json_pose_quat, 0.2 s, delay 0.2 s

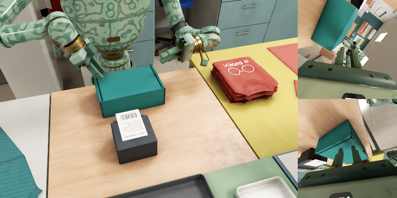R 440 -91 107, 16 47 -87, -96 30 -2, 26. L 441 150 128, 19 -97 -16, 35 -8 93, 20. Base. Camera 1191 -97 656, -71 18 -68, 25 97 -2
{"right": {"position": [0.440, -0.091, 0.107], "rotation": [0.214, -0.575, 0.776, 0.146], "gripper": 0.026}, "left": {"position": [0.441, 0.150, 0.128], "rotation": [0.646, 0.735, 0.200, -0.044], "gripper": 0.020}, "base": [0.000, 0.000, 0.000]}

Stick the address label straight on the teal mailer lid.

{"right": {"position": [0.509, -0.064, 0.126], "rotation": [0.248, -0.630, 0.734, -0.046]}}
